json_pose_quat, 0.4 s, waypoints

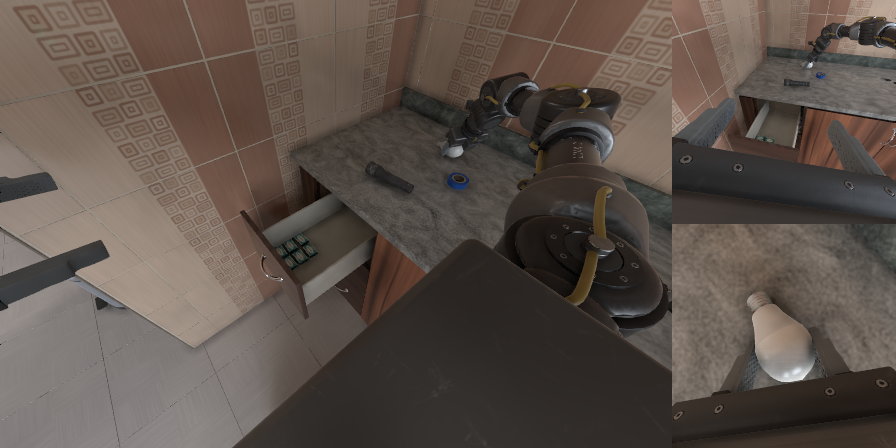R 454 -866 906, 37 -30 -88, -48 -87 9, 57. L 427 63 1220, 22 -94 -26, -96 -17 -20, 110. Camera 110 -49 1415, 50 -41 -76, -63 -78 0
{"right": {"position": [0.454, -0.866, 0.906], "rotation": [0.104, 0.941, -0.230, 0.224], "gripper": 0.057}, "left": {"position": [0.427, 0.063, 1.220], "rotation": [0.325, 0.569, -0.555, 0.513], "gripper": 0.110}}

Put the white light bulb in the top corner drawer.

{"right": {"position": [0.454, -0.856, 0.929], "rotation": [0.104, 0.941, -0.232, 0.223], "gripper": 0.051}, "left": {"position": [0.427, 0.062, 1.220]}}
